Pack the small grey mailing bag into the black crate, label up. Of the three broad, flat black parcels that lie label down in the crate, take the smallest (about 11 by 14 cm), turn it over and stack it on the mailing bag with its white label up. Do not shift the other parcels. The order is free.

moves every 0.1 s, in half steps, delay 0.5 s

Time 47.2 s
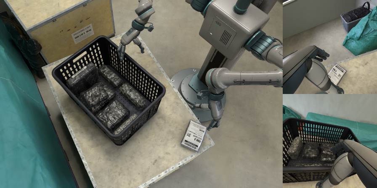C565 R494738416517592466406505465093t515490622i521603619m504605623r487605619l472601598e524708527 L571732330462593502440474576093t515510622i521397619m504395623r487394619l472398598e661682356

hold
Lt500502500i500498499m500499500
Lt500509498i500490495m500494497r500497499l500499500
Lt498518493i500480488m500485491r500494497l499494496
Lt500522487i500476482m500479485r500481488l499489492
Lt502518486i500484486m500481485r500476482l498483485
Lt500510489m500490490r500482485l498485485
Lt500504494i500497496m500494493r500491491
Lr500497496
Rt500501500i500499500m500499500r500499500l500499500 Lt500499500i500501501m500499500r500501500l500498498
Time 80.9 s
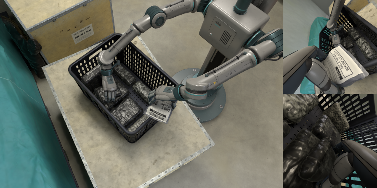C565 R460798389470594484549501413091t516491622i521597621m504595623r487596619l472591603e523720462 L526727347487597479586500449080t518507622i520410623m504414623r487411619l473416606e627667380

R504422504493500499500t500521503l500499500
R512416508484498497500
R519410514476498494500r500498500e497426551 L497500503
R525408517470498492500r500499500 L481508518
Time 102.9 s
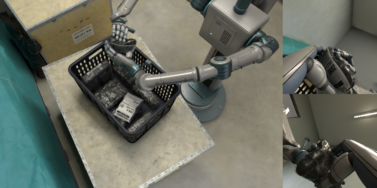C565 R481711411487516402532407481079t520494623i521589623m504588623r488591619l472585606e525707529 L481711416491501600596528508093t515517619i521385612m503386618r488385614l472395596e593713382

Rt494485497i501529489m500527492r499526491l497528485 Ll500501501
Rt495473486i500535481m500536485r500536484l496536474 Li500512505m500509502l500501501
Rt498475483i500530480m500535483l498526478 Lt501482504i499512505
Rt495483483 Lm500509503
Rt496491487i500507492m500509493r500508493l500505493 Lt501481504i500511504l500501501
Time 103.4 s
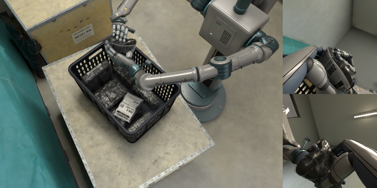C565 R481712411487516402532407481080t520494623i521589623m504588623r488591619l472585606e525707529 L481711416491501600596528508093t515516619i521387613m504387619r488386614l472397597e593713382

Rt495496490 Lt501480504i500511504
Li500511504m501509502l500501501
Rt501496492 Lt501480504i500511504
R500500500t504495492 Lt500480503i500512504m501510502l500502501
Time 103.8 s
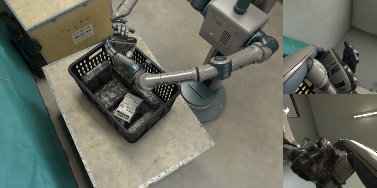C565 R481711411487516402532407481093t517465609i521626604m504627607r488626605l469620582e525707529 L481712416491502600596528508093t515515619i521390615m503389620r488387615l472398598e593713382

Rt506494492
Rt507494492 Lt501480504
Rt507494492 Li500512504
Lt500480503
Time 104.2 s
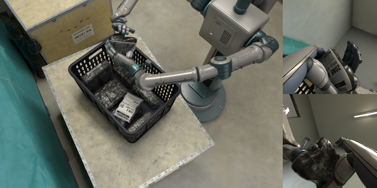C565 R481712410487516402532407481093t509464605i521630599m504632603r488632599l468624577e525707529 L481711416491502600596528508093t515514619i521391616m503390621r488387615l472398598e593713382

Rt506495492 Lm501509502
R500500503 Lt500479503l500502501
R501494520 Li500512504
R501486544t505495492 L500500497m501509502
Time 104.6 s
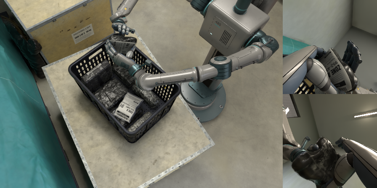C565 R481712411487516402532407481093t512463605i521630599m504632603r488632599l468624577e525707529 L481711416491502600596528508093t515513620i521392617m503392621r488388615l472399599e593713381

R501482562504500498500t503497496 L502506483496500499500
R503486569508502497500t501498499 L504514469489500501500t500480503
R508500560516502491500t500499499 L507518468479498503500i500512504m501510502
R509516548525504487500 L509520481470498503500l500502501
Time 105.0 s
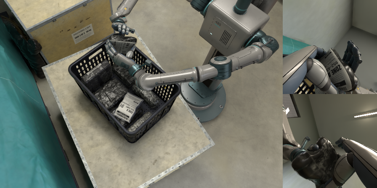C565 R481712411487516402532407480093t514463605i521630599m504632603r488632599l468624577e525707529 L481712416491502600596528508093t515511620i521393617m503392622r488388616l472400599e593712381

R507524541529508486500t499500499e533578538 L509518490466498505500t501479503i500513504
R505528539532508485500e531564525 L509518492465498504500
R504530538533508484500e531538525 L511518491465498504500m501510502
R505526534533510484500e525520520 L511522488463500505500
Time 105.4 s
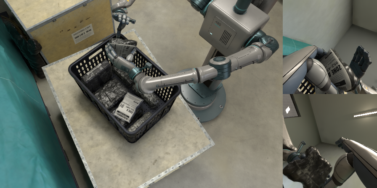C565 R481709425486521403530408476093t516463605i521630599m504632603r488632599l468624577e531713540 L481714411491507599596529506093t515511621i521393618m504392622r488388616l472400599e592714382

R508530531532512483500 L510524482465500504500
R506528529532514483500 L509526481463500502500
R506530527529516483500 L507528480463502502500
R507526522527520484500 L504530480465502504500t500480502l500502501
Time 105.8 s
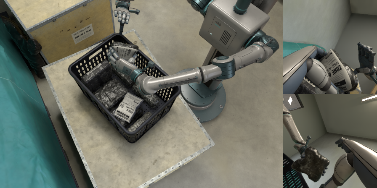C565 R483714434485543411518412455093t515464605i521630599m504632603r488632599l468624577e539729549 L483719409489532594595532500093t515511621i521394618m504393622r488388616l472401600e594709380

R505526518526522483500 L504534477465502504500t500481502
R507524514523524483500 L504536474463504502500
R508524509520528486500 L505536473463504502500t500482502i500511503
R506522505519530488500 L504538471465504504500t499483502
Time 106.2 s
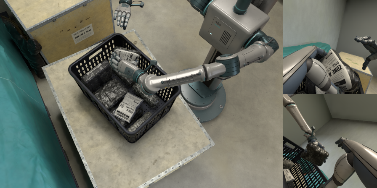C565 R484721441484564425502424435093t514464605i521630599m504632603r488632599l468624577e544733553 L485726404487556582594534491093t516510621i521394618m504394623r488388616l472401600e597703379

R506522502518530489500 L504538471465504504500
R506520500516530491500 L502542470463504502500
R507520498515532489500 L502542470463504502500
R505520497515534489500 L502542470463506502500
